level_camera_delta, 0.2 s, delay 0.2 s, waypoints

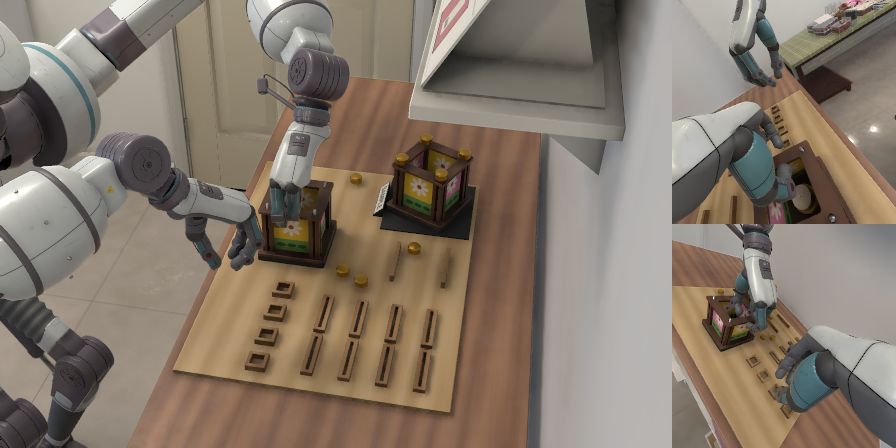R -175 945 1103, 0 100 2, 97 -1 26, 11, tips 21 42 153, 33 74 154, 9 74 154. L -83 999 1283, -6 100 4, 19 -3 98, 17, tips 24 -32 133, 25 -85 136, 9 -55 90. Base. Camera 1114, 0 62 78, 100 0 0

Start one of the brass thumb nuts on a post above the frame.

R500500500500501500499t500499500i500500500m500499500 L500495500500500500501t500501500i500500500m500500503 B500500500
